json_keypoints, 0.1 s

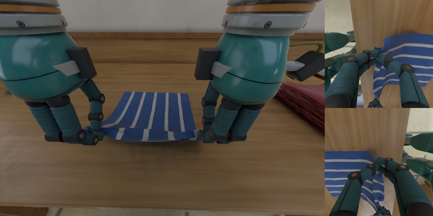R 316 -85 898, 0 0 -100, -100 0 0, 0, tips 0 -4 146, 12 4 147, -12 3 147. L 319 124 898, -1 0 -100, 100 -2 -1, 0, tips 0 7 142, 12 -7 144, -12 -9 145. Base. Head 0 40. Camera 193 0 1055, 77 0 -64, 0 -100 0
{"right": {"points": [315.9, -85.0, 1017.6, 326.0, -84.9, 897.6, 306.0, -84.9, 897.6], "thumb": [0.0, -4.5, 146.1], "index": [11.5, 3.5, 146.8], "middle": [-11.5, 2.9, 147.2]}, "left": {"points": [320.2, 123.5, 1017.6, 329.3, 123.7, 897.5, 309.3, 124.1, 897.7], "thumb": [0.0, 6.7, 141.7], "index": [11.5, -6.9, 143.9], "middle": [-11.5, -9.5, 145.3]}, "base": [0.0, 0.0, 0.000], "head": [-0.001, 0.699]}

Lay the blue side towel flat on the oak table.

{"right": {"points": [327.0, -85.0, 1015.6, 336.8, -85.0, 895.5, 316.8, -85.0, 895.6], "thumb": [0.0, 24.3, 127.6], "index": [11.5, -18.7, 134.6], "middle": [-11.5, -19.3, 134.4]}, "left": {"points": [331.0, 123.4, 1016.0, 340.0, 123.6, 896.0, 320.0, 124.0, 896.1], "thumb": [0.0, -10.8, 131.6], "index": [11.5, 6.4, 137.7], "middle": [-11.5, 7.5, 137.1]}, "base": [0.0, 0.1, 0.000]}
